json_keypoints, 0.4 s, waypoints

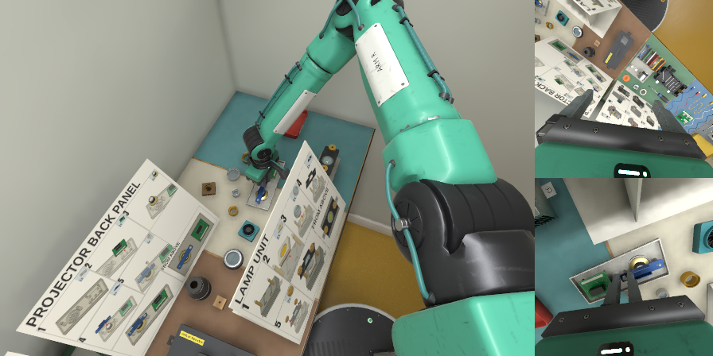R 303 -608 38, -1 0 -100, 61 79 -1, 13. L 551 -82 474, 0 0 -100, 0 100 0, 110. Base. Camera 286 -143 853, 1 -50 -86, -99 8 -6
{"right": {"points": [304.4, -607.7, 157.6, 293.1, -620.9, 37.7, 313.1, -594.6, 37.5]}, "left": {"points": [550.7, -82.0, 593.6, 550.6, -16.8, 473.7, 550.6, -146.8, 473.5]}, "base": [0.0, 0.0, 0.000]}

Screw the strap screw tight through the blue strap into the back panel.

{"right": {"points": [308.1, -610.2, 174.6, 297.2, -623.4, 54.7, 317.1, -597.1, 54.5]}, "left": {"points": [550.4, -81.9, 593.5, 550.3, -16.7, 473.6, 550.3, -146.7, 473.5]}}
